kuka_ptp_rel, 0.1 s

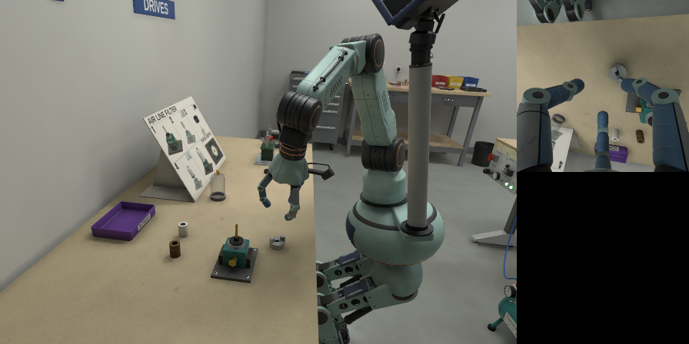R joints -60 19 90 -20 73 10, 281 385 113, 8 -17 -98, 54 83 -10, 59, tips 0 -38 147, 32 18 147, -32 19 147. Torso joints 152. Base. Camera 258 1101 497, 11 -92 -38, -99 -14 4

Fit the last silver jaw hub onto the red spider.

PTP_REL {A1 -0.39, A2 1.35, A3 -0.20, A4 -0.41, A5 -0.93, A6 1.15}
GRIP(58.5)
